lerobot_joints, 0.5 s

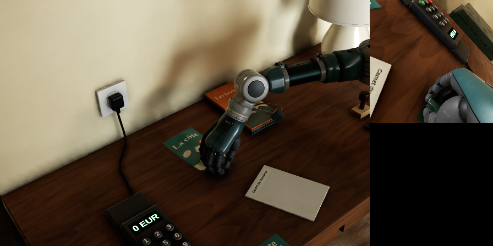R joints 82 49 -85 71 104 -55 -37, 661 -226 914, 4 -3 -100, 62 78 0, 9, tips 15 39 122, 21 61 123, 4 64 125, -13 65 122, -28 68 109. Torso joints 658. Camera 579 653 1758, 15 -77 -62, -99 -15 -6
{"j1.pos": 82.1, "j2.pos": 49.3, "j3.pos": -85.0, "j4.pos": 71.5, "j5.pos": 104.1, "j6.pos": -54.8, "j7.pos": -36.8, "grip.pos": 9, "thumb_x.pos": 14.7, "thumb_y.pos": 38.7, "thumb_z.pos": 121.8, "index_x.pos": 21.1, "index_y.pos": 60.8, "index_z.pos": 122.7, "middle_x.pos": 3.9, "middle_y.pos": 64.0, "middle_z.pos": 124.9, "ring_x.pos": -12.7, "ring_y.pos": 65.2, "ring_z.pos": 121.9, "little_x.pos": -27.6, "little_y.pos": 67.7, "little_z.pos": 109.3, "t1.pos": 657.6}

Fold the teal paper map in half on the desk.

{"j1.pos": 81.7, "j2.pos": 39.6, "j3.pos": -80.3, "j4.pos": 44.2, "j5.pos": 109.4, "j6.pos": -62.5, "j7.pos": -54.5, "grip.pos": 27, "thumb_x.pos": 15.4, "thumb_y.pos": 20.0, "thumb_z.pos": 126.0, "index_x.pos": 21.1, "index_y.pos": 61.2, "index_z.pos": 122.7, "middle_x.pos": 3.8, "middle_y.pos": 64.9, "middle_z.pos": 125.5, "ring_x.pos": -12.2, "ring_y.pos": 65.9, "ring_z.pos": 121.3, "little_x.pos": -27.5, "little_y.pos": 67.5, "little_z.pos": 109.3, "t1.pos": 657.5}
